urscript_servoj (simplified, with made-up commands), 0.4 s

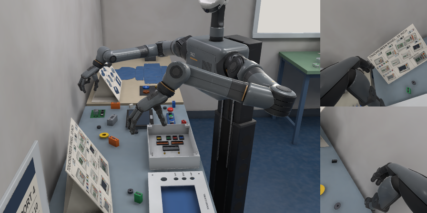R joints -18 74 14 106 68 -54 11, 501 -538 240, 1 1 -100, 100 -4 1, 45, tips 17 18 123, 27 79 124, 6 80 124, -13 40 66. L joints 28 83 -16 128 73 -71 36, 540 265 385, -1 -1 -100, -97 25 1, 96, tips 17 13 122, 29 -106 123, 6 -107 125, -18 -107 121. Torso joints 761. Base. Camera 1017 1207 928, -44 -80 -41, -87 49 1
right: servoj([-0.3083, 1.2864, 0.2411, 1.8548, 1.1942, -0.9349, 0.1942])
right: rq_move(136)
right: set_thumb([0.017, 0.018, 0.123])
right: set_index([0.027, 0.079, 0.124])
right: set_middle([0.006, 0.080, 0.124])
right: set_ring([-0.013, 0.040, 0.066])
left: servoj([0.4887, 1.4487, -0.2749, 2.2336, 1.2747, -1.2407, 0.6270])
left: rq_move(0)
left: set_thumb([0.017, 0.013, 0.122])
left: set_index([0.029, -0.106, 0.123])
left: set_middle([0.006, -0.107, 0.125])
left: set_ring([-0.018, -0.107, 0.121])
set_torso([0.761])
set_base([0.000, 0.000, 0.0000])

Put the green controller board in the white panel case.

right: servoj([-0.3414, 1.1748, 0.1756, 1.6883, 1.0376, -0.8113, 0.2578])
right: rq_move(132)
right: set_thumb([0.017, 0.015, 0.124])
right: set_index([0.027, 0.079, 0.125])
right: set_middle([0.006, 0.078, 0.125])
right: set_ring([-0.013, 0.041, 0.067])
left: servoj([0.4899, 1.4483, -0.2761, 2.2336, 1.2736, -1.2414, 0.6273])
